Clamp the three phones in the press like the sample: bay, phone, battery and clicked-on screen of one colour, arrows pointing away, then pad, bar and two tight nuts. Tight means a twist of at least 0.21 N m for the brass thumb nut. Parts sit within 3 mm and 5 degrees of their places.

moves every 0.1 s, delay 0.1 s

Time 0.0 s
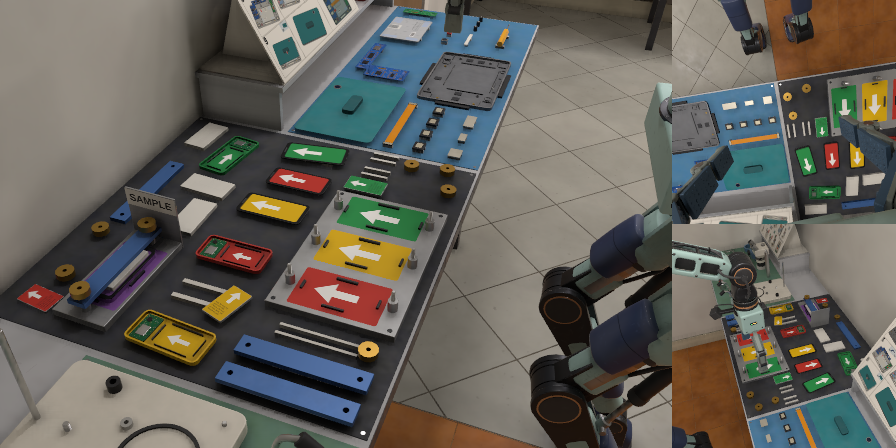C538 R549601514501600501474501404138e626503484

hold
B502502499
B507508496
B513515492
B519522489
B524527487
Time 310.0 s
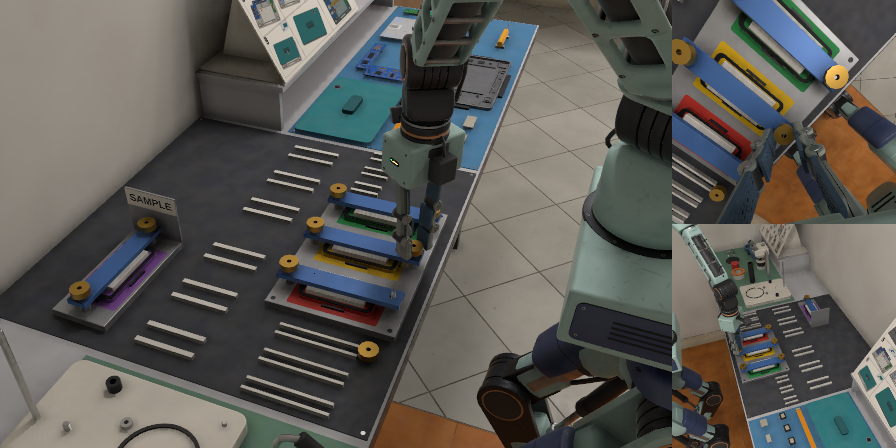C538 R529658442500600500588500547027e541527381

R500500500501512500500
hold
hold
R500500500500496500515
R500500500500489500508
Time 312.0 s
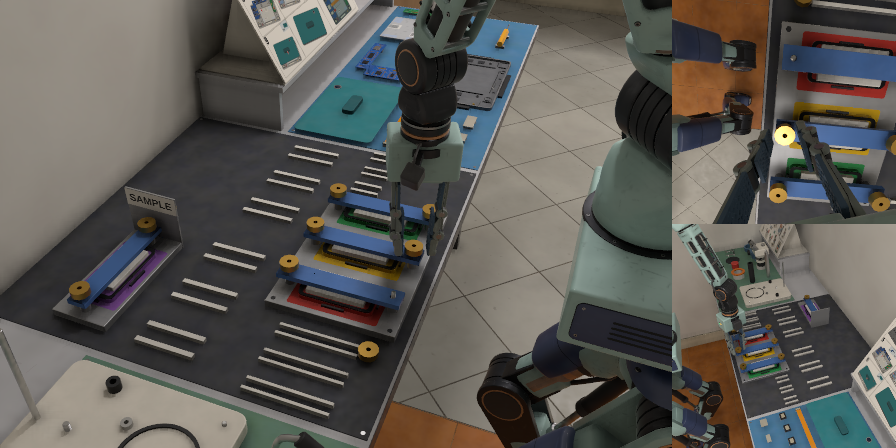C538 R529658442500600501402501478035e554511410

R500500500500442499500
R499500500499443499500
R500500500499441500500
R500499500500443500500
R500499500500441500500e505498510
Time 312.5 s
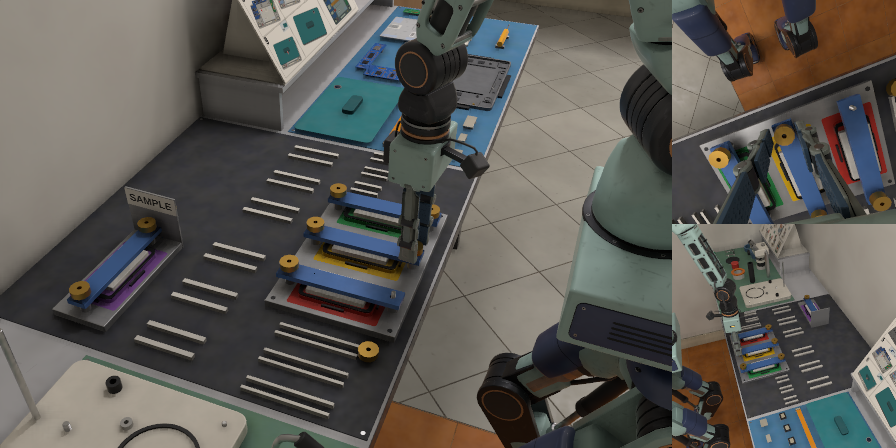C538 R529658442500600500464500407035e557509417

R500500500500442499500
R500501500500442499500
R500500500500442500500
R500499500500443500500
R500500500500441500500
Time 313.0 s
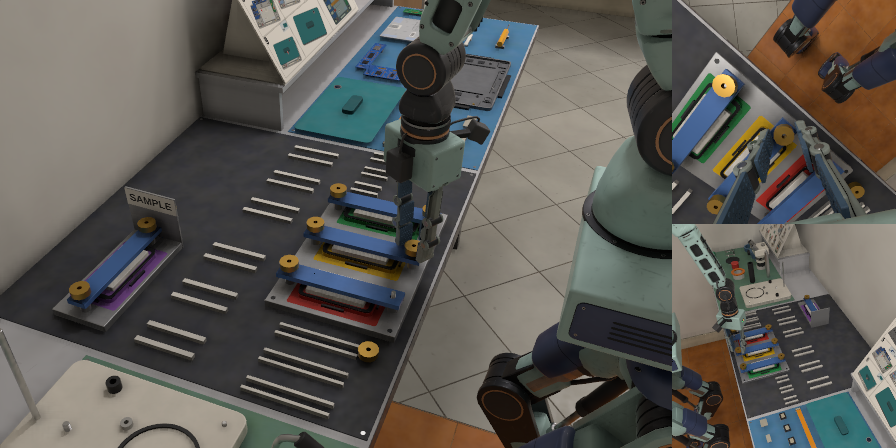C538 R529658443501600501575500434035e560508425

R500500500499442500500
R500500500499442500500
R500500500500442500500
R500500500500441500500
R500500500500445500500e504500508
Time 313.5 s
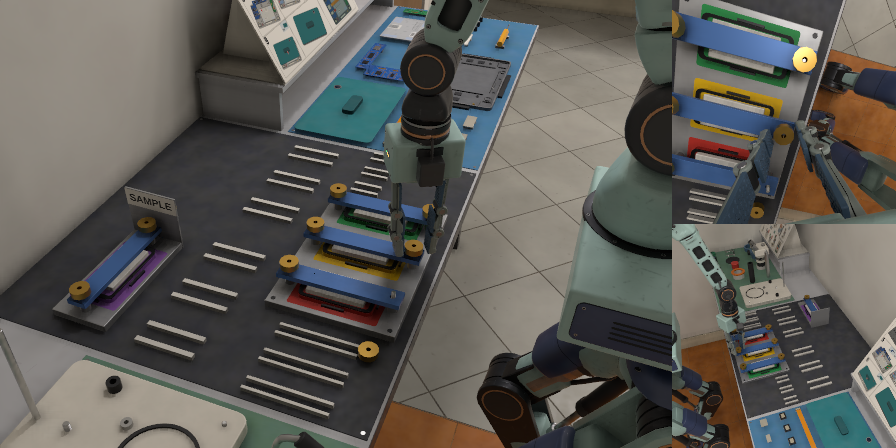C538 R529658443501600500593499537035e563508432

R500500500500467500500
R500500499500488500500
hold
hold
R500500500500504500483
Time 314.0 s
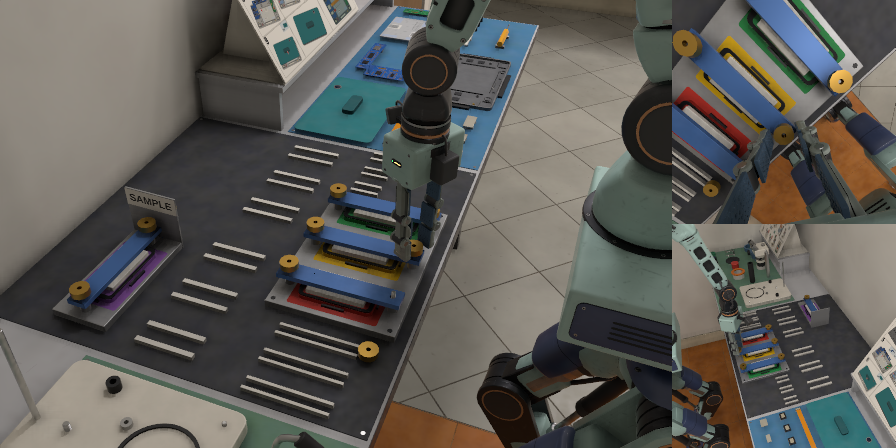C538 R529658443501600500578499563035e564508433

R500500500500511500500
R500500500500530500500
R501500500500548500500
R501500500500556500500
R501500500500558500500
